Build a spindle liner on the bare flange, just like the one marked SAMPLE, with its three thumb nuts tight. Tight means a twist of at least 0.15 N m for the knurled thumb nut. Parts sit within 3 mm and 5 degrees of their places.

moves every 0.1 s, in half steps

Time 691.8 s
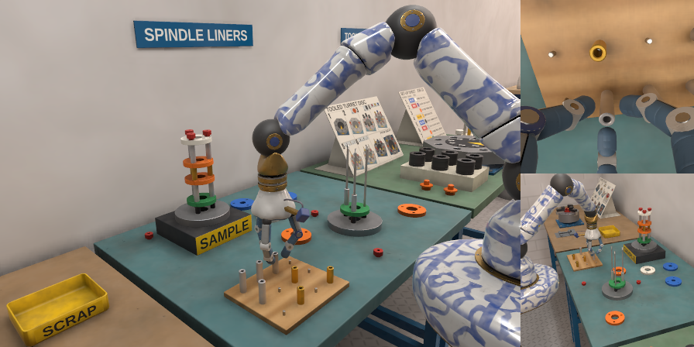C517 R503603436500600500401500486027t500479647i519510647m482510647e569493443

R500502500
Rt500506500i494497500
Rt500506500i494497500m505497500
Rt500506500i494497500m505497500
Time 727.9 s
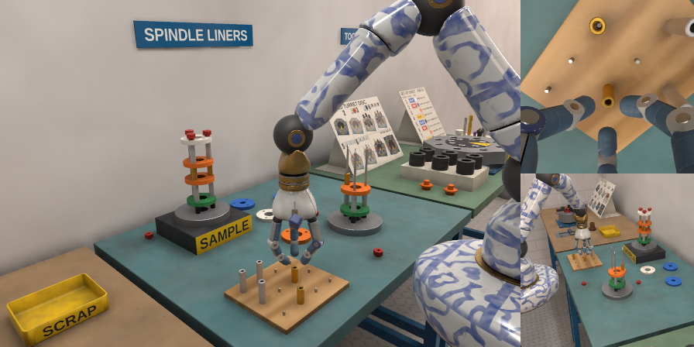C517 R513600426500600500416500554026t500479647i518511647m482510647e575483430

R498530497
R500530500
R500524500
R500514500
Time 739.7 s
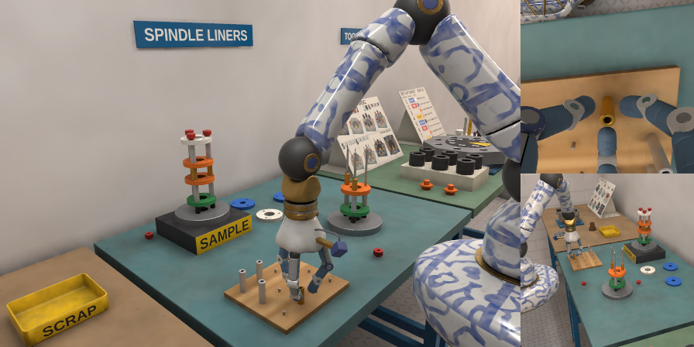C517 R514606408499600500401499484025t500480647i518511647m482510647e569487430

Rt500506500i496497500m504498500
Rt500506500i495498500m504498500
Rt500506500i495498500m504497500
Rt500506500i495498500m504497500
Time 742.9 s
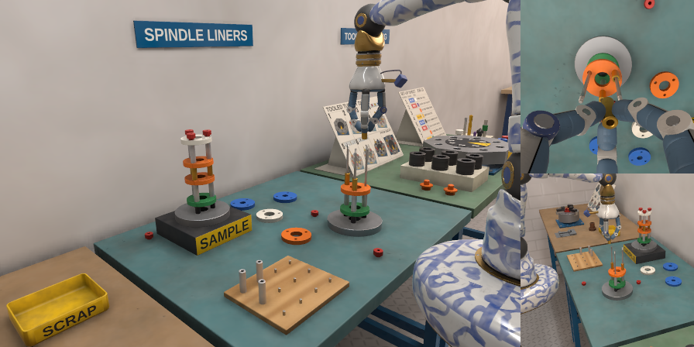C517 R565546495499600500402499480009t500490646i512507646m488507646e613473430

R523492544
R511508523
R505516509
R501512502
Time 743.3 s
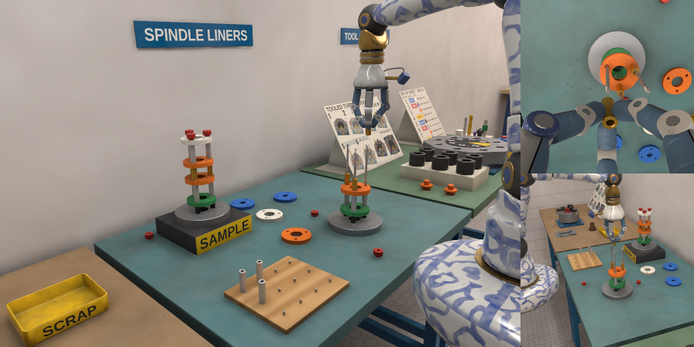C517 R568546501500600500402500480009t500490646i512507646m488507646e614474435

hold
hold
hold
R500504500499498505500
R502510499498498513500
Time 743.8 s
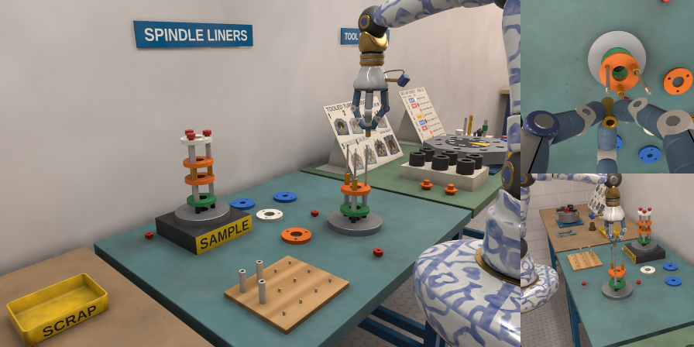C517 R568547501498600500402498480009t500490646i512507646m488507646e615474435

R503514501498500513500
R503514501498500508500
R500518500
R500520500
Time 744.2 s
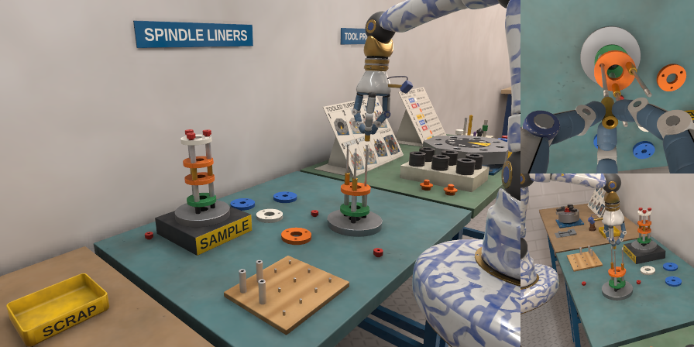C517 R568550502492600498403492479009t500490646i512507646m488507646e616474435

R500516500
R500512500
R500512500
R500516500
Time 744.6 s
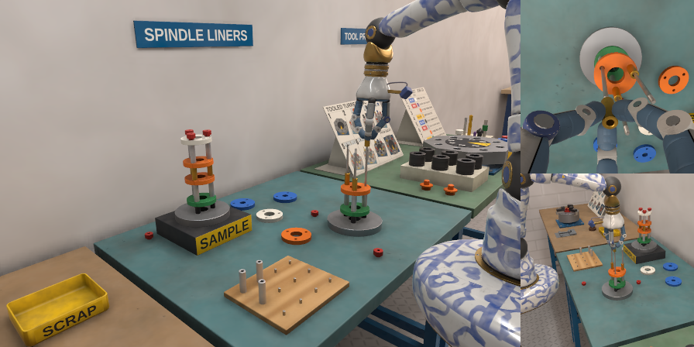C517 R568554501492600498403492479009t500490646i512507646m488507646e616475435

R500530500
R500540500499502503500t500504498m506498497
R501538502499502510500
R503532501496500521500
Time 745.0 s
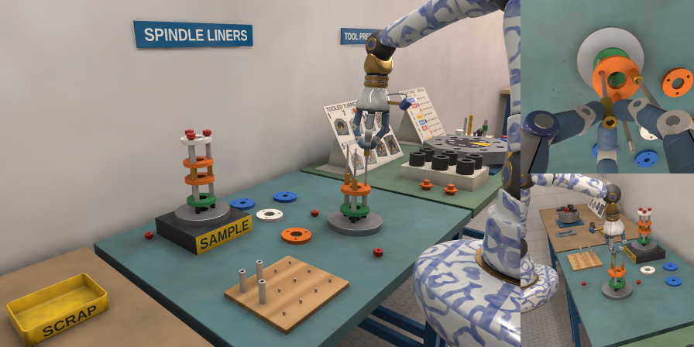C517 R568561502489599498403489480009t500489647i512507646m489507646e617476437

R504534500495498531500
R505538501493500536500
R505540501493500536500e553516523
R504540500492500535500
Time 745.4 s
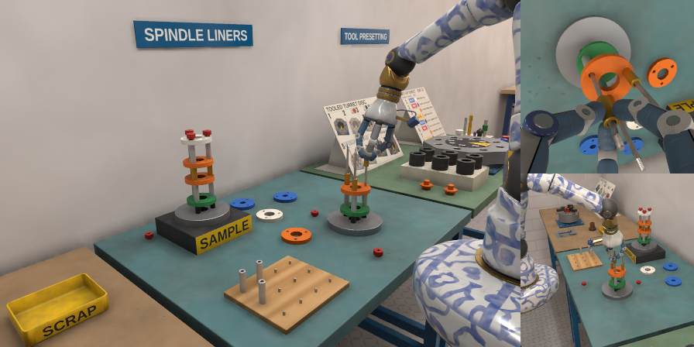C517 R568568502467594493408466481010t500489646i512507647m489507646e625477440

R503542501494500529500
R500544500496500521500
R500542500
R499536498
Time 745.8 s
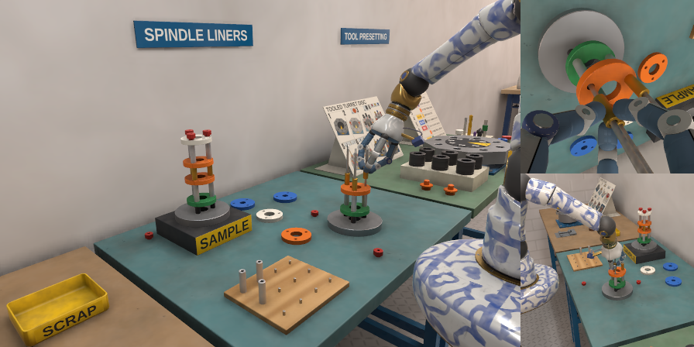C517 R569577502453588490414452482010t500490646i513507647m488507646e633482446

R497526499
R497518499
hold
Rt500503499i492497496m506497497
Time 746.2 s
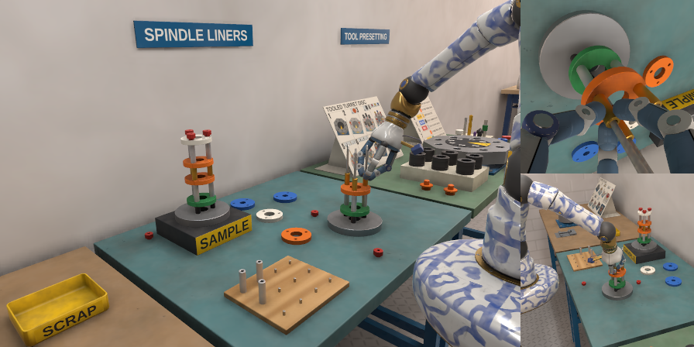C517 R569581502453588490414452482010t500490646i513507647m488507646e634484448

hold
hold
R497502499t500502499i496498498m503498498
R497504499t500501500i500499500m500501500
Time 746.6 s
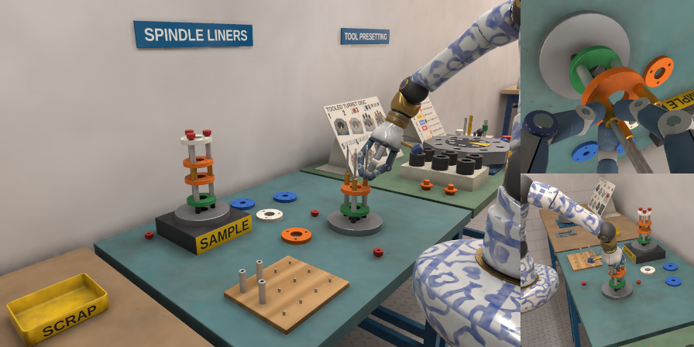C517 R569581502453588490414452482010t500489646i512508647m488507646e634484448

Rt500499500i501500500m499501500
Rt500498500i502501500m499501500
Rt500498500i502501500m498501500
R499500498t500497500i503501500m497502500
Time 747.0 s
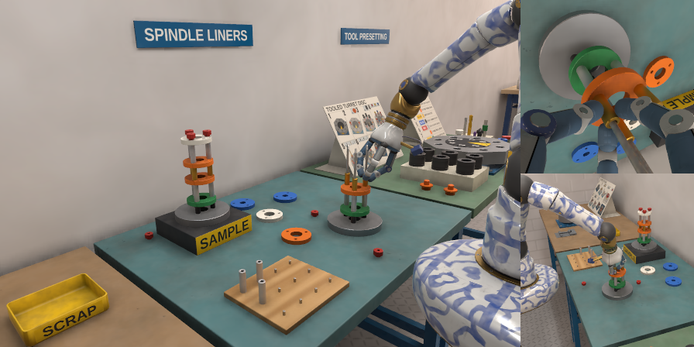C517 R568582502453588490414452482014t500487646i514509647m487508646e634484448

Rt500492500i504502500m495503500
Rt500491500m496502500
Rt500494500
Rt500499500i500500499m499500500
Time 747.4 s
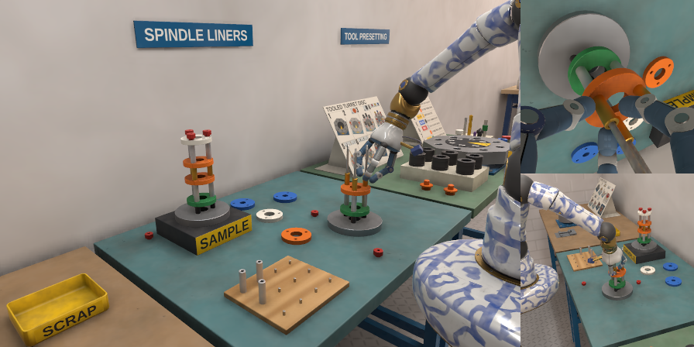C517 R568582502453588490414452482026t500478647i518510647m483510646e634484448

R508492502t500496500i504503500m495503500
R524482505t500490500i509505500m491505500
R534474506t500485500i514508500m486508500
R536468507t500483500i516509500m484509500
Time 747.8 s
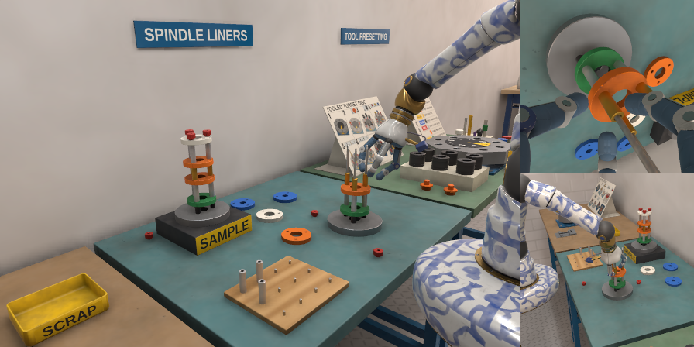C517 R573579502453588490414452482043t500470647i525514647m475514646e635483446

R529460506t500482500i517510500m483510500
R519448505t500482500i517510500m483510500
R497432499498504497500t500485500i514508500m486508500
R474416492496508493500
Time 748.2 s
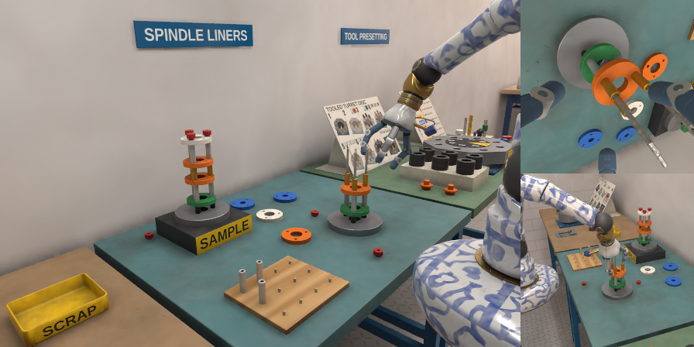C517 R576568503454588491414453483087t500448647i544526647m456526647e634479440

R449414481494514490500
R430420476492520486500
R417438472490526483500
R410458469491530480500
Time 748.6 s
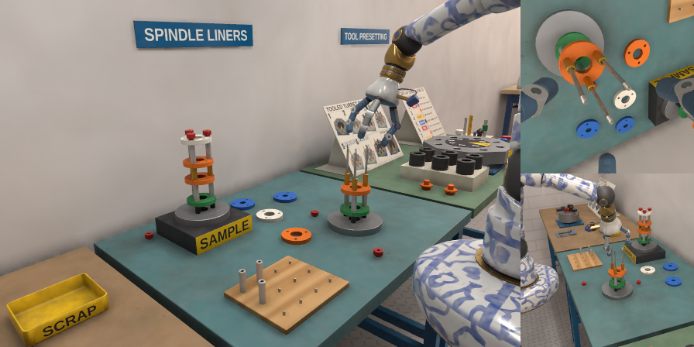C517 R563552499462592492408461498095t500444647i548528647m452528647e622474433

R410482469491532480500
R416504471493532481500
R419526473493532481500
R422542474496532481500
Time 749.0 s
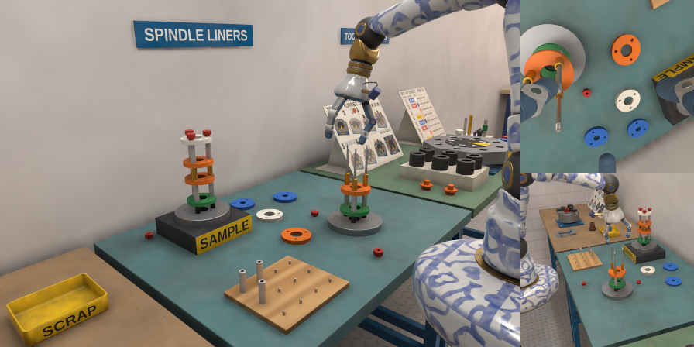C517 R546552492474596494405476521096t500444647i548528647m452528647e613474435

R423558475498532480500
R428572475498532480500
R433582477499532482500
R439590478500532484500
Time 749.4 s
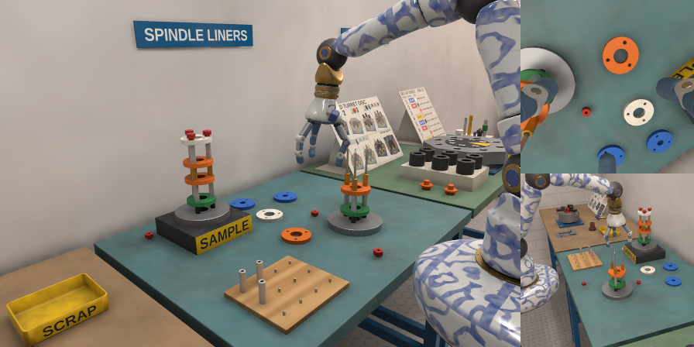C517 R531566487487599497410490543096t500444647i548528647m452528647e602480444

R444594479503528485500
R453600483504524486500e438542536
R462604487503520489500
R472606491500516493500
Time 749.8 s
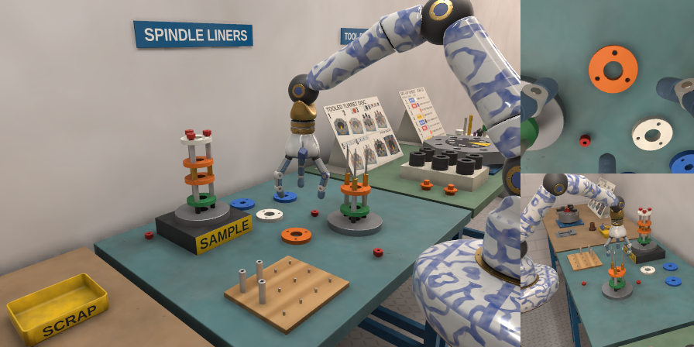C517 R521587484497600499419498559096t500444647i548528647m452528647e588489451

R480600493502510496500
R491588496502506499500
R496568498502504499500
R500550500
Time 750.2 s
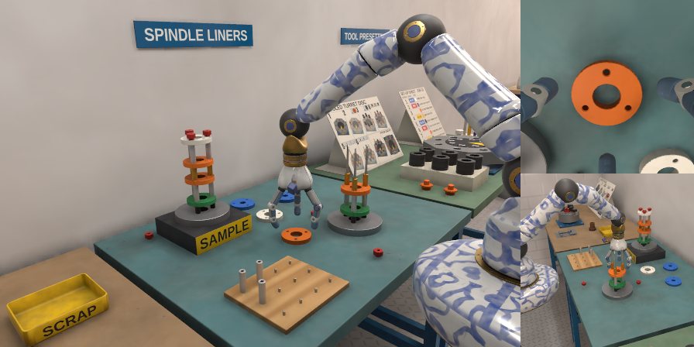C517 R518605483500600500422500563096t500444647i548528647m452528647e579497456

R500530500
hold
hold
hold
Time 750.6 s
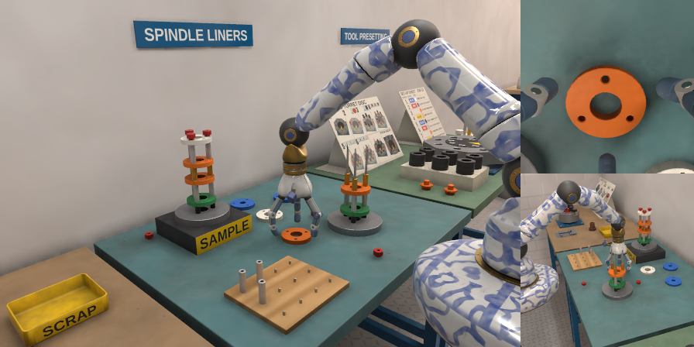C517 R518609483500600500422500563096t500444647i548528647m452528647e578498457

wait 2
R502504499500498500500
R502510496
R501514497
R500514500
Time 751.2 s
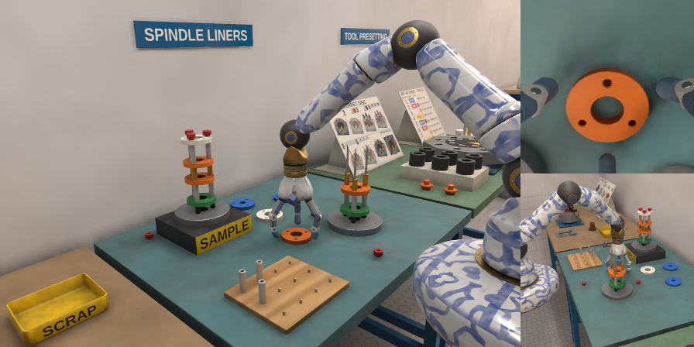C517 R518611482500600500422500562096t500444647i548528647m452528647e578499457

R500514500
R500512500
R500508500
hold
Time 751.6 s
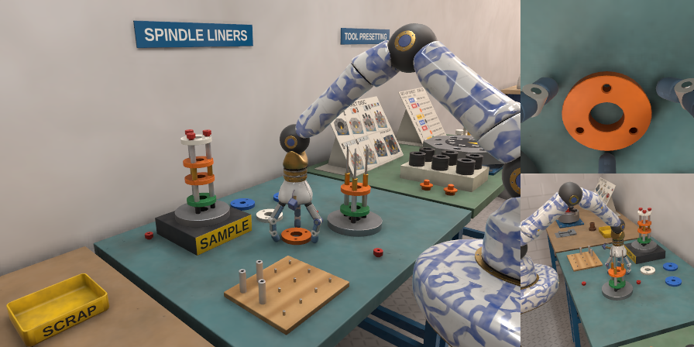C517 R518614482500600500422500562096t500444647i548528647m452528647e577500458

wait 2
Rt500505500i496498500m504497500
hold
Rt500505500i496498500m504498500
Rt500504500i496498500m505498500
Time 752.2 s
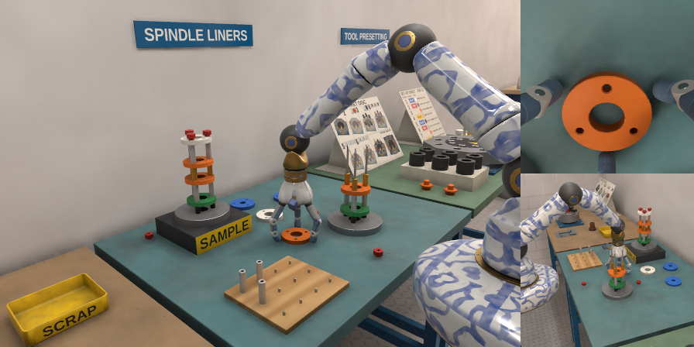C517 R518614482500600500422500562088t500449647i545526647m455526647e577500458

Rt500504500i496498500m505498500
Rt500504500i496497500
Rt500505500i496497500m504497500
Rt500505500i496497500m504497500
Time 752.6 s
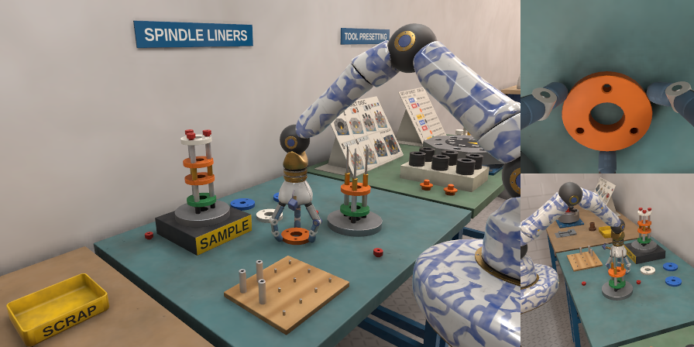C517 R518614482500600500422500562078t500454647i541523647m459524647e577500458

Rt500500499i496497500m500499500
Rt500503499i496498499m504498499
Rt500507499i492495499m509495499
Rt500511499i489494498m513493498
hold
Ri488494498
Ri488493498
Rm511492498
hold
R502492499
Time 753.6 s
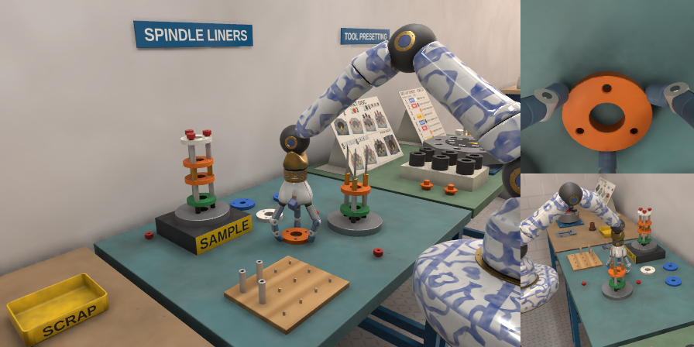C517 R518614482500600500422500562075t500455647i539523647m460523646e577500458

R502482499
R503464501
R504442502
R510420506
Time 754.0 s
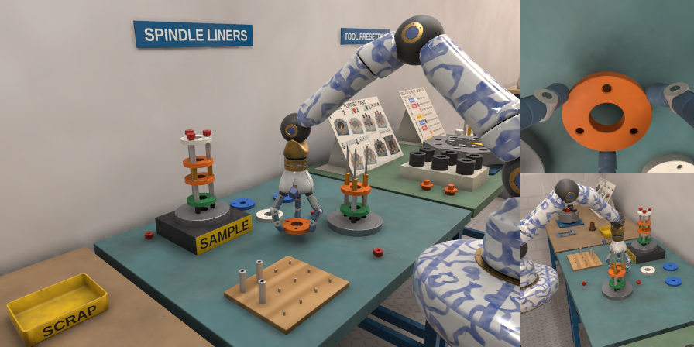C517 R519604483500600500422500562075t500455647i539523647m460523646e579497456

R521406508500502500500
R529400513500504500500e547458477
R535402517498506501500
R543404521497506499500
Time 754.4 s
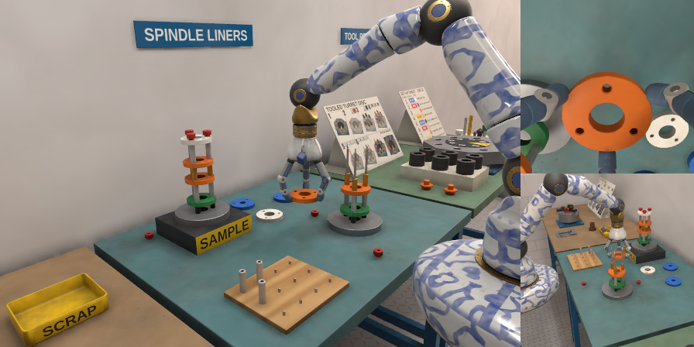C517 R525584486499600500424499565075t500455647i539523647m460523646e589487450

R545404522499508498500
R549406525499508498500
R555410526499508498500
R558414528499506498500
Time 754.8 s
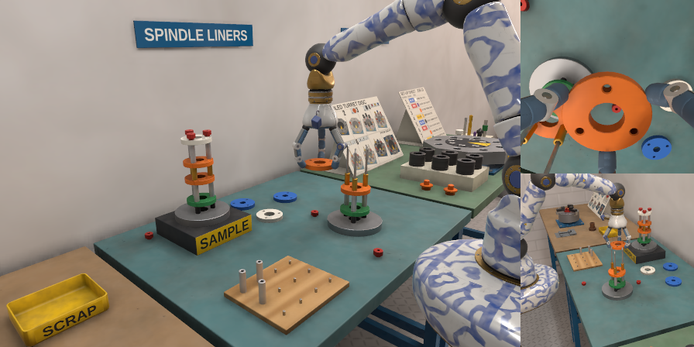C517 R536565491499600500427499569075t500455647i539523647m460523646e597480443

R561418529499506498500
R565422532500508500500
R571430535500508500500
R572440537499508498500
